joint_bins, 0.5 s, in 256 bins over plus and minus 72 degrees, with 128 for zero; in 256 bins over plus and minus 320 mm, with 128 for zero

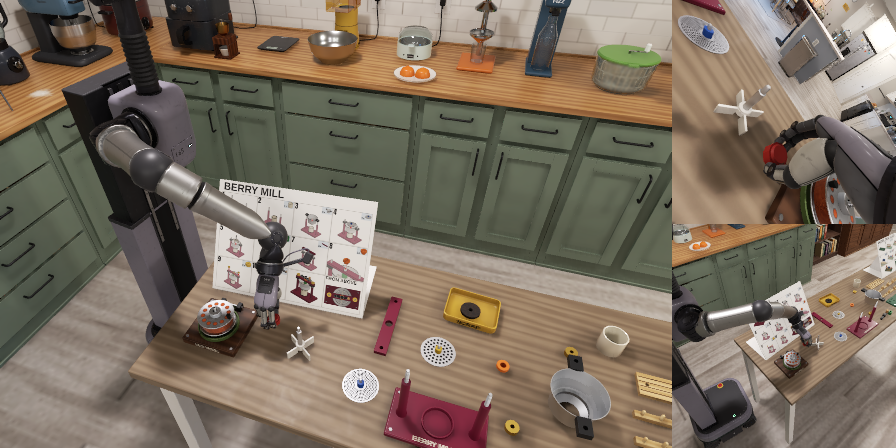R joints 107 27 34 77 84 66 -55, 577 -269 58, 0 1 -100, 27 -96 -1, 24, tips 13 22 104, 20 59 105, 5 59 105, -8 34 51. Torso joints 807. Base. Camera 1029 -808 921, -35 68 -64, 89 45 -1

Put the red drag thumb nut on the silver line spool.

158 151 115 167 106 117 113 28 128 131 127 128 126 128 128 127 128 128 128 127 128 128 128 128
